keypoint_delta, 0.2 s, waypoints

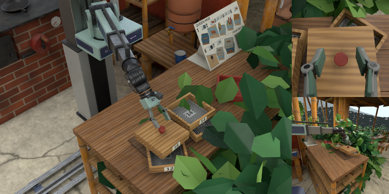R 28 1089 1083, 46 75 -47, -72 0 -69, 56. Base. Camera 2082, -3 66 75, 100 4 0

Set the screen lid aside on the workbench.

R501539499 B500500500
